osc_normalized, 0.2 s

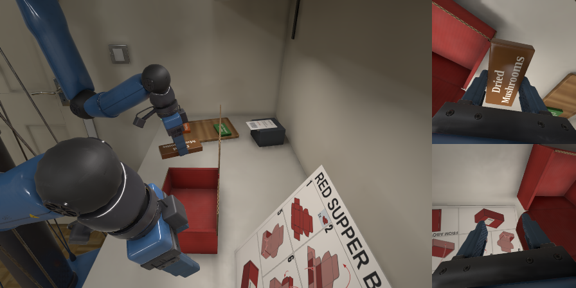R 577 -265 172, 33 32 -89, -40 90 17, 64. L 481 119 130, 19 10 -98, -45 89 0, 56. Base. Camera 657 -509 518, -9 86 -51, 100 10 -1

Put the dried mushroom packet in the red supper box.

[0.000, 0.000, 0.000, 0.000, 0.000, 0.000, -0.37, 0.122, -0.295, 0.010, 0.012, 0.002, -0.242, -0.17, 0.000, 0.000, 0.000]
